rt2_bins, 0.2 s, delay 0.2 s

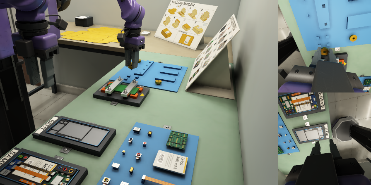R 380 -268 157, 0 0 -100, -100 0 0, 33. L 476 152 76, -1 1 -100, 95 -33 -1, 25. Base. Camera 785 -702 411, -27 85 -46, 95 32 4

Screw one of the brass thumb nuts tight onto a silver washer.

0 128 128 128 128 128 128 165 138 108 128 127 128 188 255 128 128 128
